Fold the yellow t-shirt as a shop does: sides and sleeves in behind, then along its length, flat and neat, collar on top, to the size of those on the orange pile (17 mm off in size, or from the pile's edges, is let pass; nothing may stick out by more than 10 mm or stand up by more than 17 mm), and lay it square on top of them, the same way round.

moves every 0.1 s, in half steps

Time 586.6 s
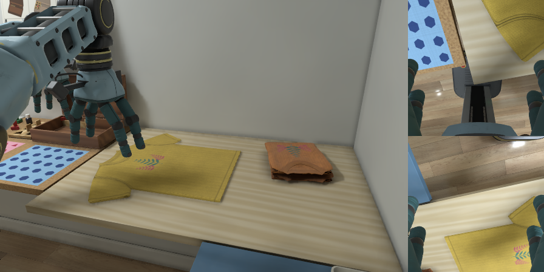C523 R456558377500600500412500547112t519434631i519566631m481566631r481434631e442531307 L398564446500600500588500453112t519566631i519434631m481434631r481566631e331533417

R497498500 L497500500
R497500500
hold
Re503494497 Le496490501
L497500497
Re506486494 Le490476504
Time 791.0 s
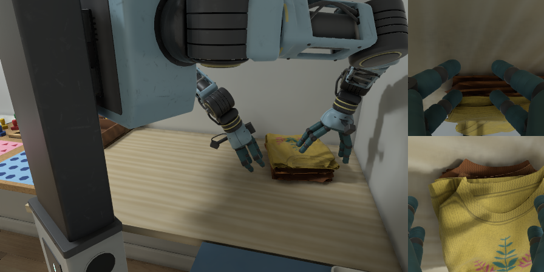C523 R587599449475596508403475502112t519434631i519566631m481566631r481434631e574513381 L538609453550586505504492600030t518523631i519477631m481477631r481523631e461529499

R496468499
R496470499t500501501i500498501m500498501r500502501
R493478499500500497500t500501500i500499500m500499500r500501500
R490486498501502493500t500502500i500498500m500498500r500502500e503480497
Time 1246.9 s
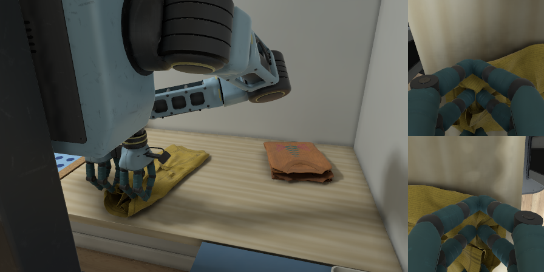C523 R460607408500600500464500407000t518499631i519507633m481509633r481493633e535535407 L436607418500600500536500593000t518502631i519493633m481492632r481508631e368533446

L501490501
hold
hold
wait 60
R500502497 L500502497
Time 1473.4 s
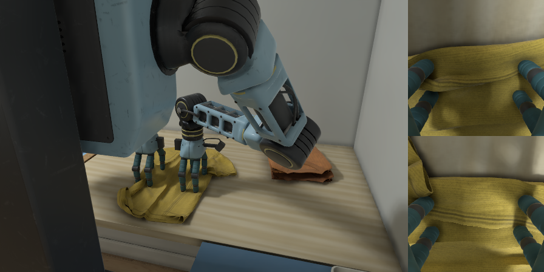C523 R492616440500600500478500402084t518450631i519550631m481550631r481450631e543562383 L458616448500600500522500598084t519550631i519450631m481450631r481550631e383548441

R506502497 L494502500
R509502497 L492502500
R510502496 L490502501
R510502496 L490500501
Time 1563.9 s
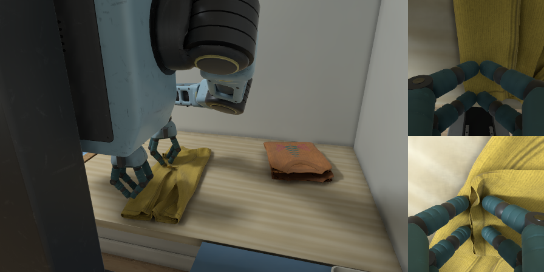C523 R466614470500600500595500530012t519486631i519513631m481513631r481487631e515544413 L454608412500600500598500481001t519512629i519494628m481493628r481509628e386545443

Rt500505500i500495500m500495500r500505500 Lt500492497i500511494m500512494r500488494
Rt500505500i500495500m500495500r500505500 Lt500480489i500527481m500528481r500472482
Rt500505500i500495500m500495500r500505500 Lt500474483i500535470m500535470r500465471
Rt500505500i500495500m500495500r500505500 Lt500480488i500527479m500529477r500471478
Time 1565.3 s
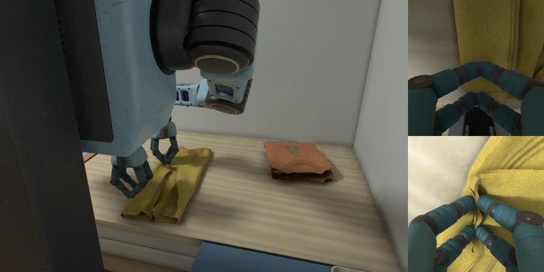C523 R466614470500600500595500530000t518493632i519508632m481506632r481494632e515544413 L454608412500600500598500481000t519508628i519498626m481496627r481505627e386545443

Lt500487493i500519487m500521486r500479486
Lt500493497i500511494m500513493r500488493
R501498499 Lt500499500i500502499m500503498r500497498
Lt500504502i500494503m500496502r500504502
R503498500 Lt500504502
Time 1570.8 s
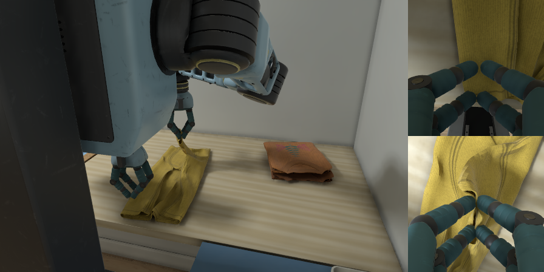C523 R481590468500600500599500516000t518493632i519508632m481506632r481494632e533538412 L454608412500600500598500481003t519512630i519493628m481492628r481509628e385545443

R516488493500506500500 Lt500492496i500511494m500512494r500488494
R511490494 Lt500479489i500528481m500528482r500472482
R507494496 Lt500474483i500535471m500535471r500465472
Lt500480488i500527479m500529477r500471478
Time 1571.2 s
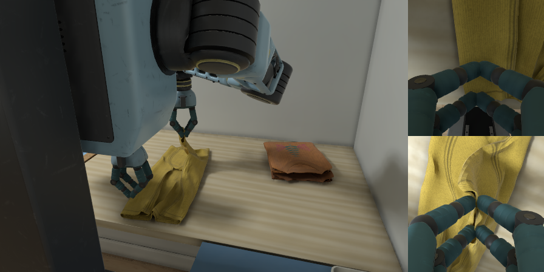C523 R483588467500600500599500514000t518493632i519508632m481506632r481493632e535538411 L454608412500600500598500481000t519508628i519499626m481496627r481506627e386545443

Lt500487493i500519487m500521486r500479486
Lt500493497i500511494m500512493r500488493
Lt500499500i500502499m500503498r500497498
Lt500504502i500494503m500496502r500504502
Lt500504502i500494502
hold
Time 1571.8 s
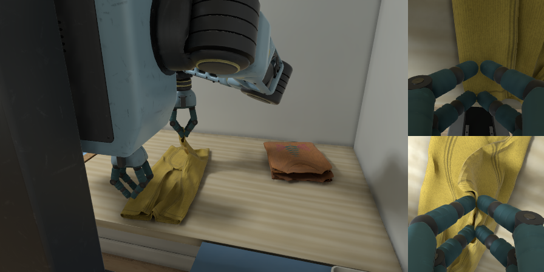C523 R483588467500600500599500514000t518493632i519508632m481506632r481493633e535538411 L454608412500600500598500481003t519512630i519493628m481493629r481509629e386545443

Lt500491496i500512493m500514493r500486493
Rr500544461 Lt500479488i500529480m500529480r500471480
Lt500474483i500535471m500534470r500465471
Lt500480488i500527480m500528477r500471478
Lt500487493i500518488m500521486r500479486
Lt500493497i500510494m500512493r500487493
Rm500458463 Lt500499500i500501499m500503498r500497498
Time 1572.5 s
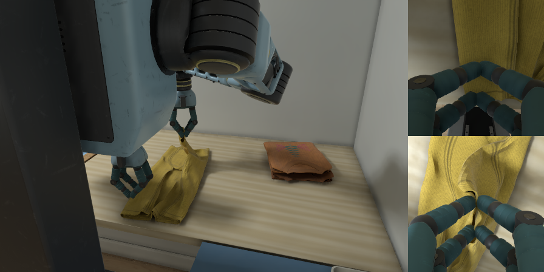C523 R483588467500600500599500514000t518493632i519508632m481505632r481493633e535538411 L454608412500600500598500481000t519509628i519498626m481495627r481506627e386545443

Lt500504502i500494503m500496502r500504502
Lt500504502i500494503
Lt500502501i500497502m500499501r500501501
Lt500488494i500517490m500518489r500482490
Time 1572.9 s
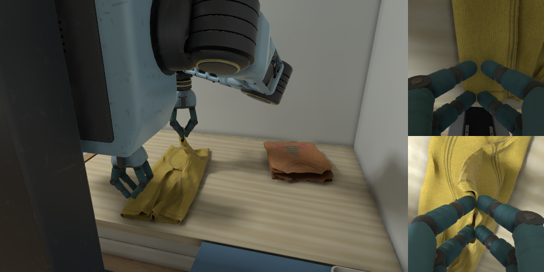C523 R483588467500600500599500514000t518493632i519508632m481505632r481493633e535538411 L454608412500600500598500481003t519512630i519493628m481492629r481509629e386545443

Lt500476485i500532476m500532475r500467476
Lt500476484i500532473m500533472r500467472
Lt500483490i500523482m500525481r500474481
Lt500490495i500515490m500517489r500483489
Lt500496498i500506496m500509495r500491495
Lt500502501i500497501m500499500r500501500
Lt500505502i500493503m500496502r500504502
hold
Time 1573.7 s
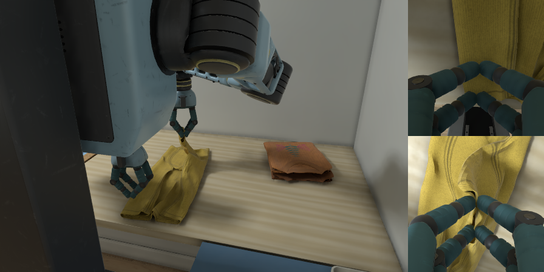C523 R483588467500600500599500514000t518493632i519508632m481505631r481493633e535538411 L454608412500600500598500481000t519510629i519496626m481494627r481507627e386545443

Lt500497499i500504499m500505498r500495498
Lt500483492i500523486m500523486r500477486
Lt500473484i500535472m500535472r500465472
L501498499t500478485i500530474m500531474r500469474
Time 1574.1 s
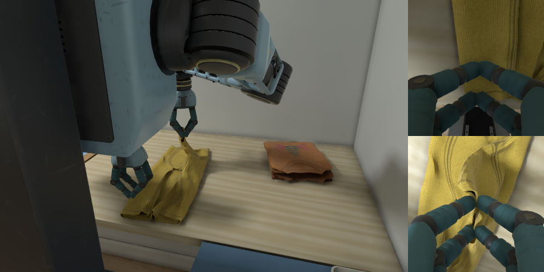C523 R483588467500600500599500514000t518493632i519508632m481505631r481493633e535538411 L454608412500600500598500481000t519508628i519498626m481496627r481506627e386545443

L504494501t500490493i500515488m500517487r500482487
L507490504t500509501i500489501m500491500r500508500
L510486507t500520504i500473505m500475504r500524504
L511484509t500520504i500473506m500475505r500524505
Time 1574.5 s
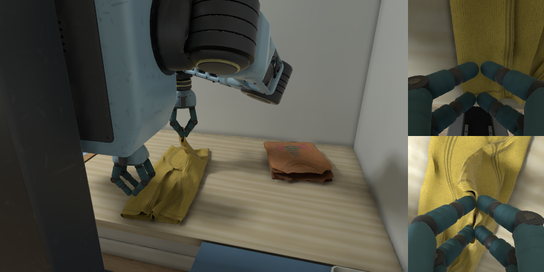C523 R483588467500600500599500514000t518493632i519508632m481505631r481493633e535538411 L455607413500600500598500481010t519516629i519490627m481488627r481512627e386545444

L513482510t500512503i500482504m500482504r500517504
L518482513t500503500i500493501m500494501r500506501
L525484514500502500500t500499500i500499500r500500501
L531486514500504500500t500498500i500501500m500502500r500498500
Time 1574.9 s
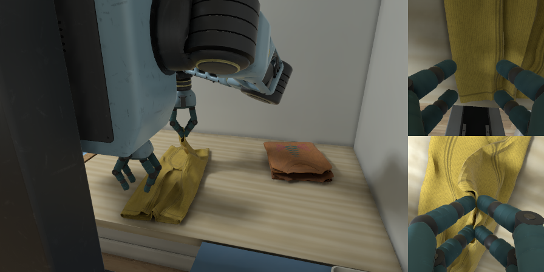C523 R483588467500600500599500514000t518493632i519508632m481505631r481493633e535538411 L458605415500600500598500481039t519528631i519473631m481472631r481528631e389543445

L535488516t500498500i500502500
L539488517501504499500t500498500m500503500r500498500
L542490517501506499500t500498500i500502500r500498500
L539492515r500498500
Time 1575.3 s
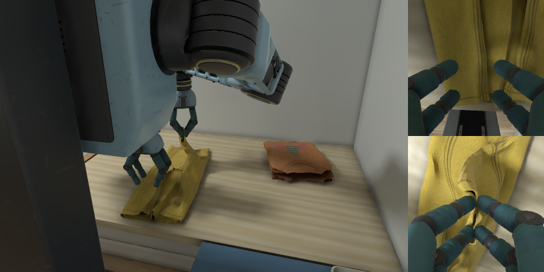C523 R483588467500600500599500514000t518493632i519508632m481505631r481493633e535538411 L465602419500600500598500478034t519525631i519475631m481475631r481526631e394542446

L527494507m500501500
Lt500499500m500501500r500499500
Li500501501r500499500
L499500499m500501500
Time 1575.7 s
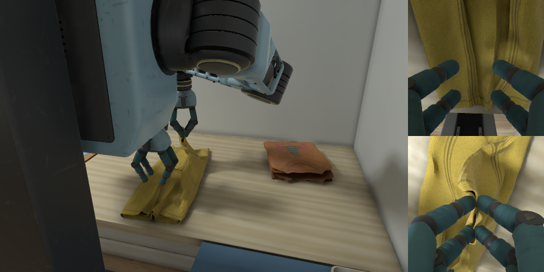C523 R483588467500600500599500514000t518493632i519508632m481505631r481493633e535538411 L469602420500600500597500477032t519524631i519476631m481476631r481524631e397542446

Lt500499500m500501500r500499500
Li500501500r500499500
hold
L510498502500502500500
L523498506
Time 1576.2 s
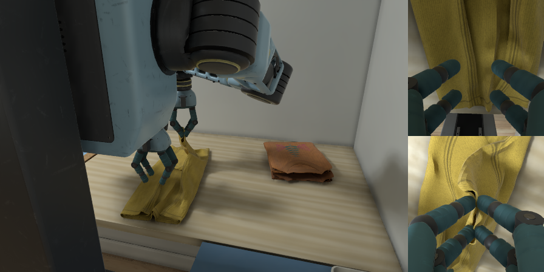C523 R483588467500600500599500514000t518493632i519508632m481505631r481493633e535538411 L469602420500600500597500476030t519523631i519477631m481476631r481523631e397542446

L532498510500504500500
L532498510500504500500
L528498509500506500500
L524500507
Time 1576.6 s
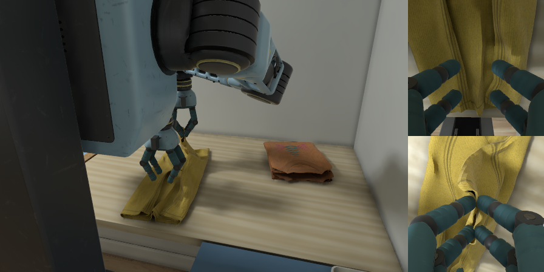C523 R484588467500600500599500514000t518493632i519508632m481505631r481493633e535538411 L474602422500600500597500474030t519523631i519477631m481476631r481523631e402542446

L520500506501504499500
L518502504501504499500
L513500502
L507500501
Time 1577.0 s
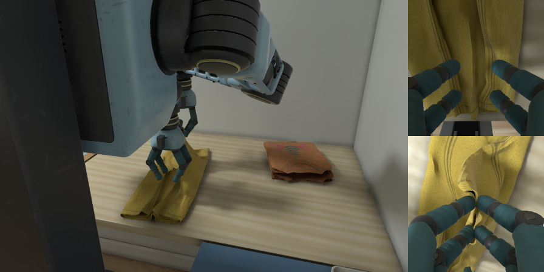C523 R483588467500600500599500514000t518493632i519508632m481505631r481493633e535538411 L477602423500600500596500472030t519523631i519477631m481476631r481523631e405542445

hold
hold
hold
R503496497500502500500 L500498497
R507492496500504500500 L501498499
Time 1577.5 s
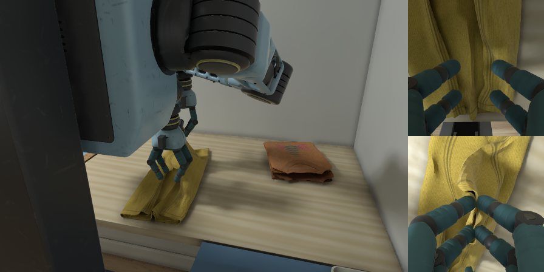C523 R484588467500600500599500513000t518493632i519508632m481505631r481493633e536538411 L478602423500600500596500472030t519523631i519477631m481476631r481523631e405541445

R511488497500506500500 L503496497
R514488497500508500500 L504494499
R518486496500508500500 L506492497
R520484495500510500500 L506492497
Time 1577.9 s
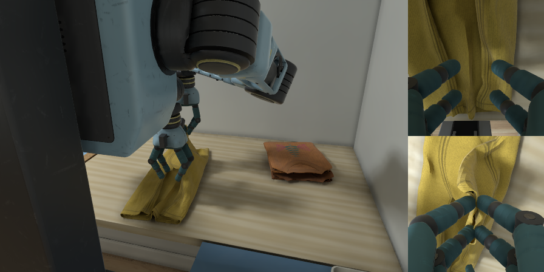C523 R486586467500600500600500509000t518493632i519508632m481505631r481493633e537537410 L479601423500600500596500471030t519523631i519477631m481476631r481523631e406541445

R523482495500510500500 L507492499
R527482496500512500500 L509492497
R531484495499512499500 L509490497
R531486495499512499500 L509490497
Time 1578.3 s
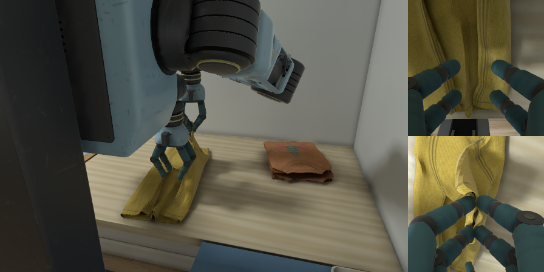C523 R491583466500600500600500502000t518493632i519508632m481505631r481493633e541536409 L481600423500600500596500472030t519523631i519477631m481476631r481523631e408541445

R533488493499514499500 L509490497
R531488495500512500500 L509490497
R531490495500512500500 L509490497
R527492496500510500500 L507492499
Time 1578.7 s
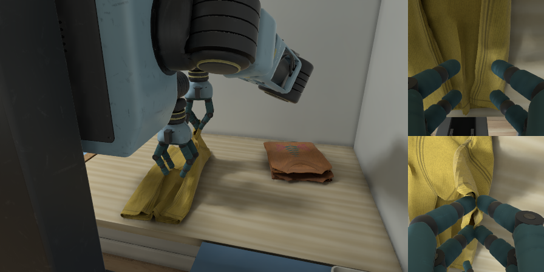C523 R497582465500600500600500495000t518493632i519508632m481505631r481493633e545536407 L482598423500600500596500472030t519523631i519477631m481476631r481523631e409540445

R524494496500510500500 L507492499
R520494497500508500500 L504494499
R517496497500508500500 L504494499
R513496496
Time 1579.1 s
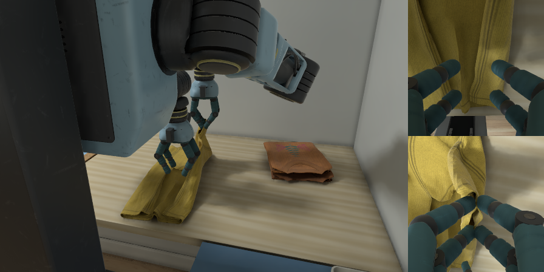C523 R501581465500600500599500490000t518493632i519508632m481505631r481493633e547535405 L483597423500600500596500471030t519523631i519477631m481476631r481523631e410540445

R507498496 L501496499
R503498497
hold
hold
hold
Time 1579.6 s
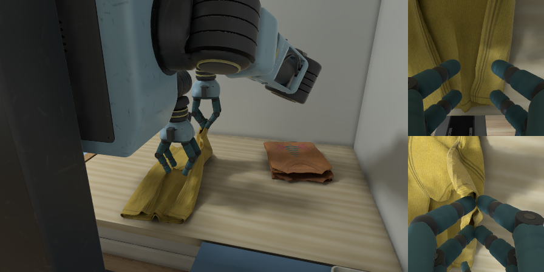C523 R501581465500600500599500489000t518493632i519508632m481505631r481493633e548535405 L484597423500600500596500472030t519523631i519477631m481476631r481523631e411540445

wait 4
R501498499500502500500 L499498499t500501500i500499500m500499500r500501500
R509498497500504500500 L500498497500502500500
R516500496501506499500 L503496497
R520502495501506499500 L503496497500504500500
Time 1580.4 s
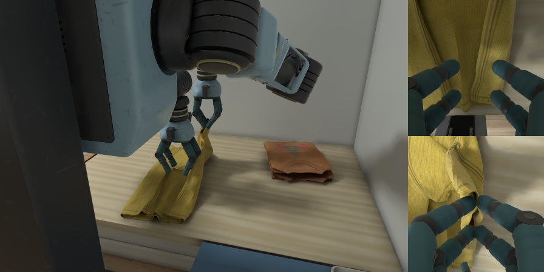C523 R502581465500600500599500488000t518493632i519508632m481505631r481493633e549535404 L484597423500600500596500471032t519524631i519476631m481476631r481524631e411539445

R523502495500506500500 L506496497500504500500
R527504493500508500500e510508487 L506496497500506500500
R530506493500510500500 L507494496500506500500
R533508493500510500500 L507494496500506500500
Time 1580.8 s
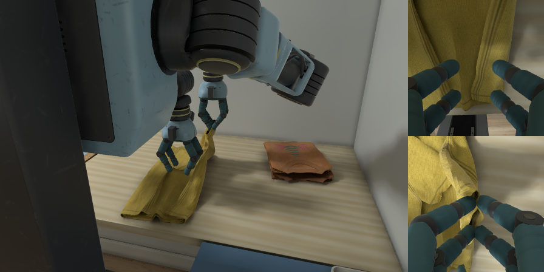C523 R507582464500600500599500483000t518493632i519508632m481505631r481493633e551536402 L485596422500600500595500468032t519524631i519476631m481476631r481524631e412539445

R533508493500510500500 L507494496500506500500
R534510492500512500500 L507494499500506500500
R531512492499512499500 L506494497500506500500
R530514493500512497500 L506494497500506500500
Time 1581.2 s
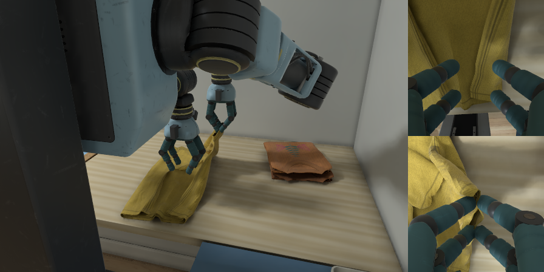C523 R513584463500600500597500477000t518493632i519508632m481505631r481493633e554537398 L487595422500600500594500465032t519524631i519476631m481476631r481524631e414538445

R524514496501510499500 L504496496
R520512495500508500500 L503496497500504500500
R516510496500506500500 L503496497
R511508497500506500500
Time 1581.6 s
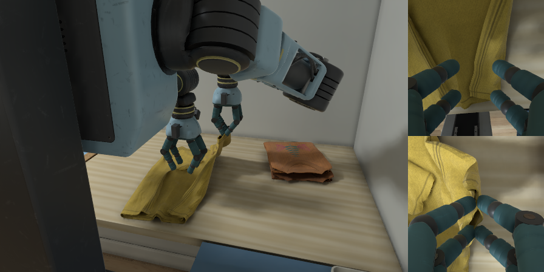C523 R517586462500600500596500472000t518493632i519508632m481505631r481493633e556537396 L488595422499600500593501462032t519524631i519476631m481476631r481524631e415538445

R507504499 L501498499501502499500
hold
hold
R497498497 L496498499500500500500
